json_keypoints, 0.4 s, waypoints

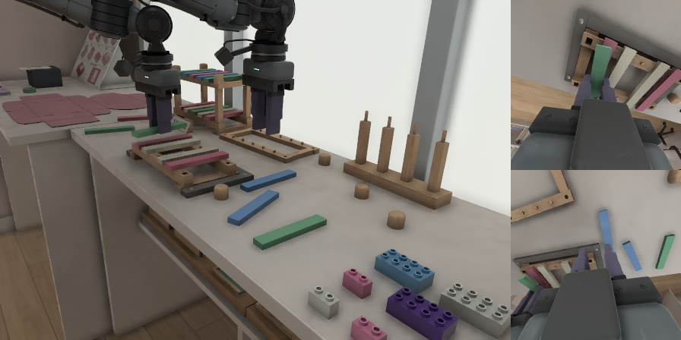R 346 -135 107, 0 0 -100, -1 -100 0, 32. L 224 77 75, 0 1 -100, 18 -98 -1, 21. Base. Camera -133 -715 308, 58 73 -36, 79 -61 2
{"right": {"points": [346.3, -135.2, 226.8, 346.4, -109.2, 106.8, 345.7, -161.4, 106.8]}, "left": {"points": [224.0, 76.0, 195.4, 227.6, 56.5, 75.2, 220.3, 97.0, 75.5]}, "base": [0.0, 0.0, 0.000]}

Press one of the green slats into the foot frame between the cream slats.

{"right": {"points": [428.4, -182.2, 253.5, 428.9, -156.1, 133.5, 427.3, -208.3, 133.5]}, "left": {"points": [231.5, 6.2, 188.4, 231.6, -4.2, 68.5, 231.4, 16.0, 68.4]}, "base": [0.0, 0.1, 0.000]}
